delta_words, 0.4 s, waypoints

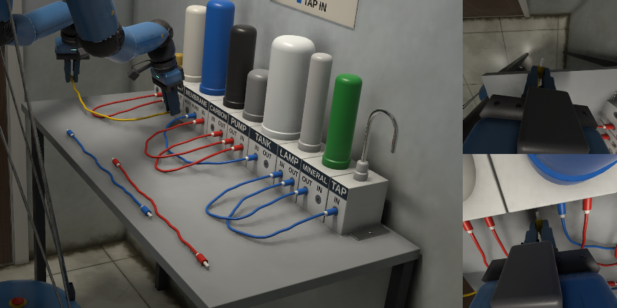R -107 631 1820, 22 97 13, 52 0 -85, 12. L -428 623 2016, -8 97 24, 95 0 32, 13. Base. Camera 684, 3 38 92, 100 -9 0

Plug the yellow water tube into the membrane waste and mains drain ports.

R right 0 close 12 L right 50 up 41 near 6 cw 28 close 13 B500500500
